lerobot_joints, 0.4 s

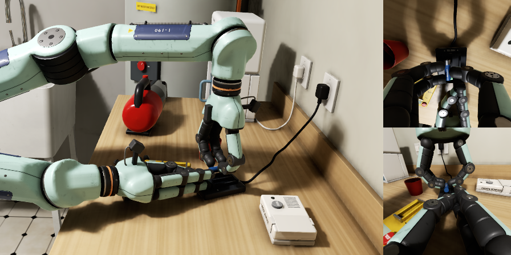R joints -64 100 -20 26 143 17 -46, 505 699 44, 35 93 -12, 93 -36 -10, 0, tips 0 20 174, 15 26 192, -15 22 191. L joints 60 48 56 38 -96 117 89, 526 762 46, 1 0 -100, 93 -36 0, 6, tips 0 15 160, 15 -13 160, -15 -13 160. Torso joints 417. Camera 982 138 460, -61 70 -38, 73 68 6
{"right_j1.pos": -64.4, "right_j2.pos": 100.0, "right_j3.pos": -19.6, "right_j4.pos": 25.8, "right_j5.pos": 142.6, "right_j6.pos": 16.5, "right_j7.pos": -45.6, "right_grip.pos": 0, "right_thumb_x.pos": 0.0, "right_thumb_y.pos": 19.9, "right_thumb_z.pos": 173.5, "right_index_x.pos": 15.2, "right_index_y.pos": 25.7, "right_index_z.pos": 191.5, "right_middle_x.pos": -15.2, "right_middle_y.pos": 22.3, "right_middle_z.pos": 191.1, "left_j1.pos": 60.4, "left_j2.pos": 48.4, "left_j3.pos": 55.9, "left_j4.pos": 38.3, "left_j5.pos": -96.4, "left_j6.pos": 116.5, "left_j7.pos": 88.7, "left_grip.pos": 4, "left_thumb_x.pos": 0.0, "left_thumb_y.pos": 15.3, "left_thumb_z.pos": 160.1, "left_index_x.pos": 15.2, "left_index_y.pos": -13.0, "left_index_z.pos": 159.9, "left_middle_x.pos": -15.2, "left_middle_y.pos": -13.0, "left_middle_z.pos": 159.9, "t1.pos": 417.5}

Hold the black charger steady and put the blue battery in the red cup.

{"right_j1.pos": -63.7, "right_j2.pos": 100.5, "right_j3.pos": -17.0, "right_j4.pos": 26.0, "right_j5.pos": 137.3, "right_j6.pos": 14.8, "right_j7.pos": -41.2, "right_grip.pos": 0, "right_thumb_x.pos": 0.0, "right_thumb_y.pos": 44.8, "right_thumb_z.pos": 152.5, "right_index_x.pos": 15.2, "right_index_y.pos": 17.3, "right_index_z.pos": 190.6, "right_middle_x.pos": -15.2, "right_middle_y.pos": 19.5, "right_middle_z.pos": 191.1, "left_j1.pos": 59.4, "left_j2.pos": 48.8, "left_j3.pos": 55.0, "left_j4.pos": 36.4, "left_j5.pos": -96.8, "left_j6.pos": 117.6, "left_j7.pos": 87.1, "left_grip.pos": 0, "left_thumb_x.pos": 0.0, "left_thumb_y.pos": -7.7, "left_thumb_z.pos": 142.1, "left_index_x.pos": 15.2, "left_index_y.pos": 3.7, "left_index_z.pos": 149.1, "left_middle_x.pos": -15.2, "left_middle_y.pos": 3.0, "left_middle_z.pos": 150.9, "t1.pos": 416.6}
